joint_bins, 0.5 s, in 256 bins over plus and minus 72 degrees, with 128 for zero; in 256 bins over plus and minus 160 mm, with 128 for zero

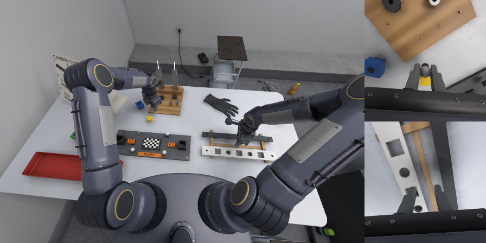R joints 27 32 12 123 -56 31 -42, 361 -288 88, 0 0 -100, 97 -26 0, 36. L joints -3 58 -1 76 -26 49 -25, 575 168 85, 1 0 -100, -71 -71 0, 20. Torso joints 537. Base. Head 0 58. Camera 42 -1 786, 53 0 -85, 0 -100 0

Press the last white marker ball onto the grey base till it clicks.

128 128 128 128 128 128 128 84 136 104 122 172 122 105 127 22 128 128 128 128 128 128
